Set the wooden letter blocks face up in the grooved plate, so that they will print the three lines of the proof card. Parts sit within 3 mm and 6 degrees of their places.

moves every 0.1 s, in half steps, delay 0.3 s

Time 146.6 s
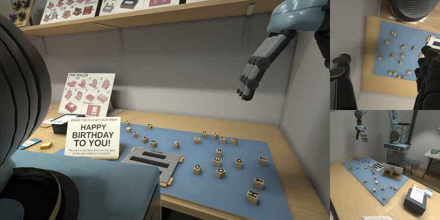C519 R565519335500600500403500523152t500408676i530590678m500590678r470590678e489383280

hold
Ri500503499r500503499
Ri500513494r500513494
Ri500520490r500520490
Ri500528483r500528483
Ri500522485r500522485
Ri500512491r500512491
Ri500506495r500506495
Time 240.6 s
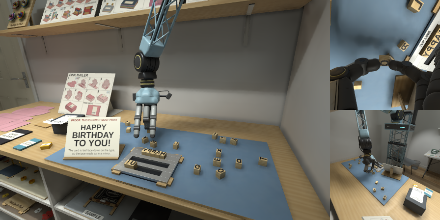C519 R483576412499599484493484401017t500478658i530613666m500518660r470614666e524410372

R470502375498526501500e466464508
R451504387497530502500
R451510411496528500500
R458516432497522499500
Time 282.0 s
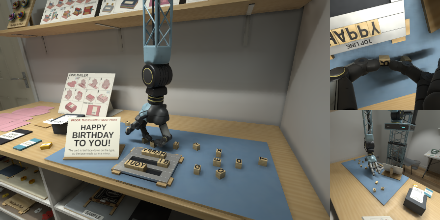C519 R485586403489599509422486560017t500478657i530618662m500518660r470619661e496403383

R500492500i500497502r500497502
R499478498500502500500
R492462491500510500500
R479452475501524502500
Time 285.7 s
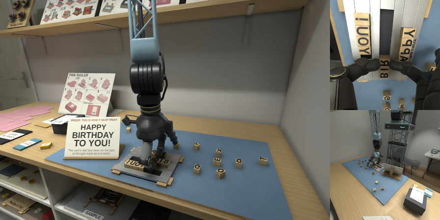C519 R489585370503600509538491592017t500478658i530613666m500518660r470613666e482403387

hold
Rt500498500m500501500
Rt500498500m500502500
Rt500496500m500504500
Rt500497500i500503498m500504500r500503498
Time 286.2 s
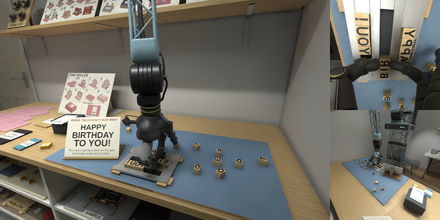C519 R489585370503600509538491592019t500477658i530613666m500519660r470613666e482403387

Ri500507495r500507495
R500492500i500509493r500509493
R499482503r500507494
R499472522i500505496r500505496
R496468546r500503497
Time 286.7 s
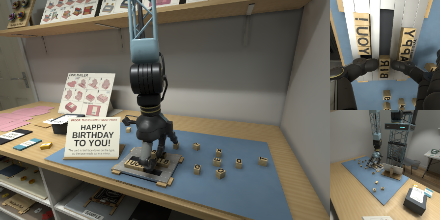C519 R489585370503600509538491592025t500474658i530619662m500523660r470619662e482402387

R491478584i500502498
R482490614500502500500
R475498630498516501500r500505496
R469498635498534501500i500504497r500505496
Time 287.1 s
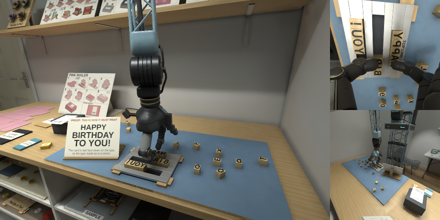C519 R488579379503600509538490592026t500474658i530624658m500523660r470622660e481395384

R461498633498560501500
R455500630498580501500i500503497
R445500626499594503500
R442500623499600503500
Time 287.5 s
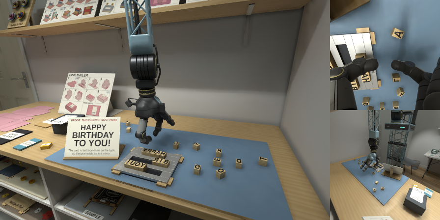C519 R482579406504600506558492581026t500474658i530624658m500523660r470624658e473395385

R437498619499600503500e393544511
R431500613499598503500e396552507
R428500604502592503500e400554502
R428500595502588503500
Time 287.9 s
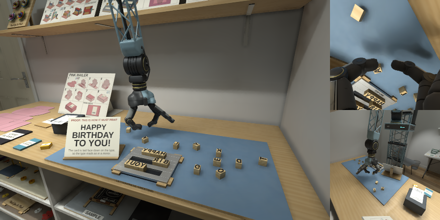C519 R470579431504600501597495525026t500474658i530625656m500523660r470625657e453403388

R428500587502584503500
R430500579504584502500
R440502564504576502500e432554490
R459500542504556502500
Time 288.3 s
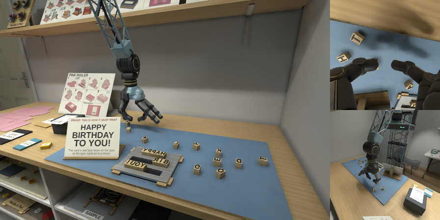C519 R455579451502600498592498461026t500474658i530625656m500523660r470625657e434415388

R480500521503532501500
R497500506503514501500
hold
hold
